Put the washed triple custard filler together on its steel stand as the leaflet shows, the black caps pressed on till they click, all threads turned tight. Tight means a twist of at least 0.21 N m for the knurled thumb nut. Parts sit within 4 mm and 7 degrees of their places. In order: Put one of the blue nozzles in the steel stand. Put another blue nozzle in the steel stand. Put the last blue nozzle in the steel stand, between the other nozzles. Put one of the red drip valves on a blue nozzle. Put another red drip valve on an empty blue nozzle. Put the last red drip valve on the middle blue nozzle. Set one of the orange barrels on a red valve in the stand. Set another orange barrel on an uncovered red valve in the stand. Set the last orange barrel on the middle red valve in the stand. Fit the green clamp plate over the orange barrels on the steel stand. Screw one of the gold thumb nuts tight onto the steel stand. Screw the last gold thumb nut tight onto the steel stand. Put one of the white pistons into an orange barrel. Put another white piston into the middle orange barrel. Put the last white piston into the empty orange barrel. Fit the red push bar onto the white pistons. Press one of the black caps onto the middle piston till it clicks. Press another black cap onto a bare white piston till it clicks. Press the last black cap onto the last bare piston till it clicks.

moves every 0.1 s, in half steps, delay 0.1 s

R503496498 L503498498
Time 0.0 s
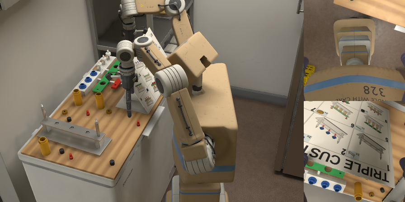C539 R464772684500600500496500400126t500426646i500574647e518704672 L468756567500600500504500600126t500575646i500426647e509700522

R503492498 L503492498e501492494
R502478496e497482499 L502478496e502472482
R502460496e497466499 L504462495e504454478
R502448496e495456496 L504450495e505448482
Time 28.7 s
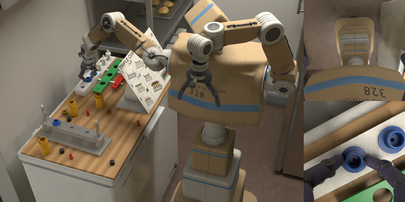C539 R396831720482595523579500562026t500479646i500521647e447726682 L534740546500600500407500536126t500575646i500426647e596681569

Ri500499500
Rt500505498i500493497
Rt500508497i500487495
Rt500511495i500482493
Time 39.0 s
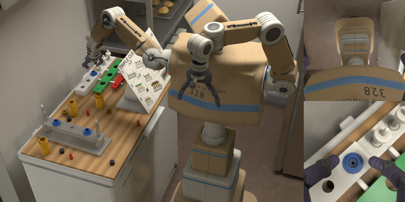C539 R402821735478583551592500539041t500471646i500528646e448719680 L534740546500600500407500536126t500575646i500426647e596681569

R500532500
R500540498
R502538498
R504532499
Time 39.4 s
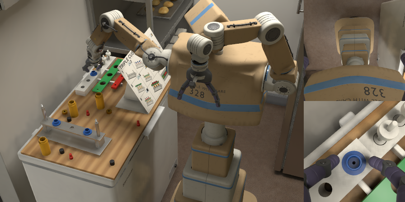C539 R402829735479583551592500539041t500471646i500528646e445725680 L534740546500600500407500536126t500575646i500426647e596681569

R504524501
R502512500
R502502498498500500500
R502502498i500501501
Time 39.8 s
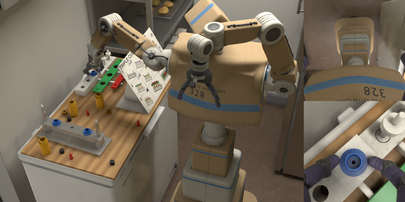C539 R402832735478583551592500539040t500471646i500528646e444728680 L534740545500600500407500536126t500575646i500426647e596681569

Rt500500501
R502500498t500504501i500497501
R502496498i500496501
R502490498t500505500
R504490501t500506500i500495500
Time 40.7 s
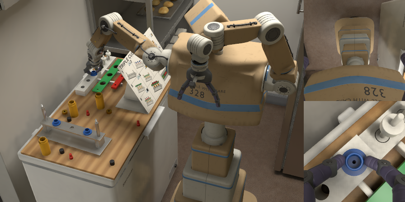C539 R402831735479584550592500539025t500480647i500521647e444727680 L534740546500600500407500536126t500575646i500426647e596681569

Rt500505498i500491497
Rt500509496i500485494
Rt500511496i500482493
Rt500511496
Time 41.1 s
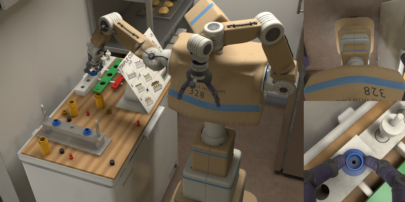C539 R402831735479584550592500539023t500481646i500521647e444727680 L534740546500600500407500536126t500575646i500426647e596681569

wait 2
R502478500
R502456500e512474501
R502436498e518460500
R499428494500498500500
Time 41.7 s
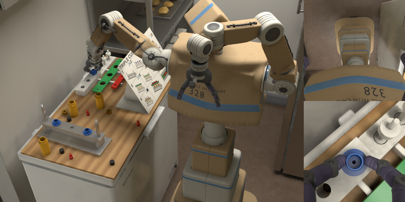C539 R402826735479584550592500539023t500481646i500521647e447721680 L534740546500600500407500536126t500575646i500426647e596681569

R487438475500490500500
R473454453500484500500
R460470430500476500500
R453480414500470500500
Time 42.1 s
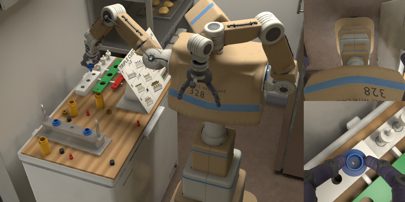C539 R398815728475584549589500546023t500481646i500521647e448712676 L534740546500600500407500536126t500575646i500426647e596681569

R453484406500468500500
R455484404500468500500
R459484403500468500500e496488483
R466486403498468502500e497490487
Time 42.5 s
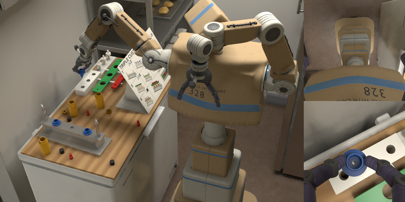C539 R388812708465584542576499565023t500481646i500521647e447708671 L534740545500600500407500536126t500575646i500426647e596681569

R468486401498466502500e496490483
R472484400500466500500t500511496e492490480
R477486399500468500500
R482484396498468500500
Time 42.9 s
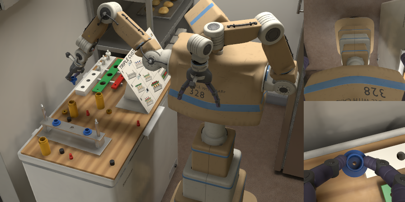C539 R380809687456584533558499581020t500482646i500519646e446705667 L534740545500600500407500536126t500575646i500426647e596681569

R487486397498468500500
R491484398500468502500
R496486395498468502500
R500486394498468500500
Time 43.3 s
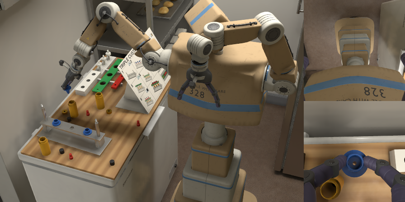C539 R377807665449583521538499592020t500482646i500519646e445703662 L534740545500600500407500536126t500575646i500426647e596681569

R504486395498468500500
R508486395500470500500
R514484397500470500500
R518486396500470500500
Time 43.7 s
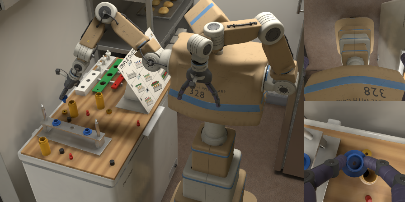C539 R378804642446584510517499599020t500482646i500519646e443702657 L534740545500600500407500536126t500575646i500426647e596680569

R520486396498472500500
R522490398498472500500
R523500405498472500500
R522512417498476502500
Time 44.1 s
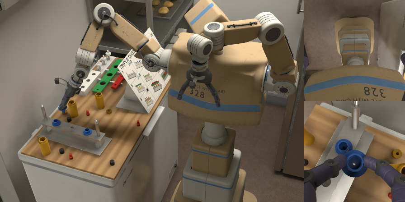C539 R381803620446584498496500600020t500482646i500519646e440702651 L534740545500600500407500536126t500575646i500426647e596680569

R516524444498484500500
R510528472500492500500
R504518491
hold
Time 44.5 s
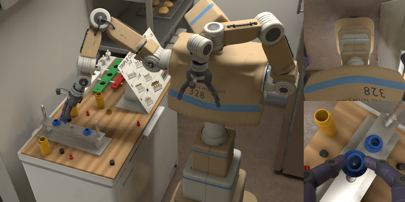C539 R384808609446584493486500599020t500482646i500519646e436707648 L534740545500600500407500536126t500575646i500426647e596680569

hold
hold
hold
R518502502500500502500
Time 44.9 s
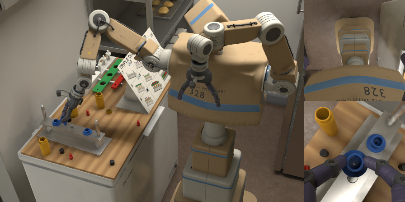C539 R384808609446584493486500599020t500482646i500519646e436707648 L534740545500600500407500536126t500575646i500426647e596680569

R532508505501500504500
R536514506501500504500
R532516503501500504500
R522518503
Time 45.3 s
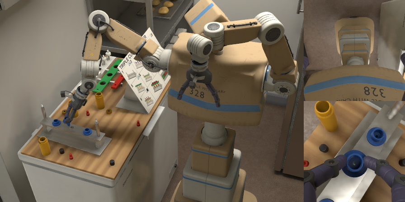C539 R389811610444583493486499599020t500482646i500519646e435708647 L534740545500600500407500536126t500575646i500426647e596680569

R510522502
R504526501
R502528500
R502530500t500512495i500485495
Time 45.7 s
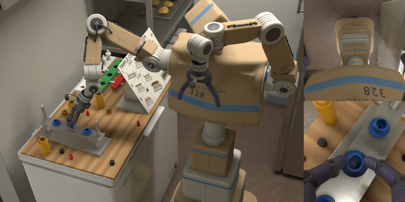C539 R391817610444582493486499599020t500482646i500519646e432713646 L534740545500600500407500536126t500575646i500426647e596680569

R504528501
R503516503
hold
hold
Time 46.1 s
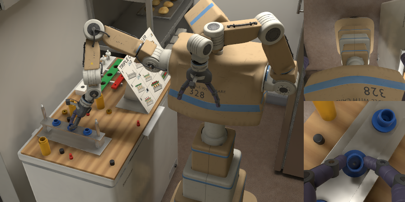C539 R391821610443582493486499599020t500482646i500519646e430717646 L534740545500600500407500536126t500575646i500426647e596680569

hold
Rt500509497i500489497
Rt500503499i500496499
Rt500499500i500501500
Rt500497500i500503500
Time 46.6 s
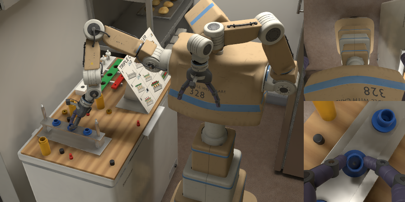C539 R391821610443582493486499599021t500482646i500519646e430717646 L534740545500600500407500536126t500575646i500426647e596681569

Rt500495500i500505500
Rt500494500i500507501
Ri500507501
Ri500507501
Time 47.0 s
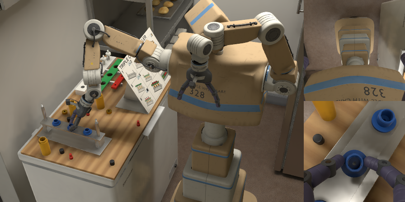C539 R390822610443582493486499599030t500476646i500522646e430717646 L534740545500600500407500536126t500575646i500426647e596681569

Ri500504501
Ri500499500
R504496501
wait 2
R502478500t500498500i500502500
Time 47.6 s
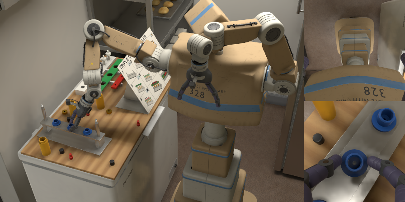C539 R391822610443582493486499599035t500474646i500525647e430717646 L534740545500600500407500536126t500575646i500426647e596680569

R502460498
R504452493500500498500
R504456480501500494500
R504474452501500486500e501486465
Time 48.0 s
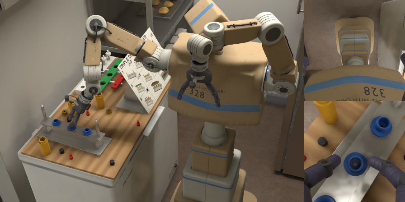C539 R391814608445583493486499599038t500472646i500527647e433710645 L534740545500600500407500536126t500575646i500426647e596680569

R504496425502500480500e488504442
R504512407503500476500e482518424
R503522400502500472500
R506532407502500474500
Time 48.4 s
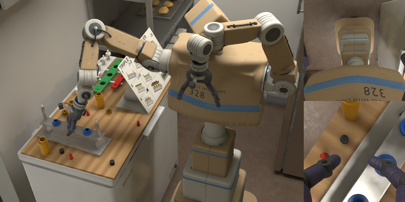C539 R391816590459591496486499599039t500472646i500528647e430713630 L534740545500600500407500536126t500575646i500426647e596681569

R507540420501500478500
R505542446499500485500
R504538474498500491500
R504522493
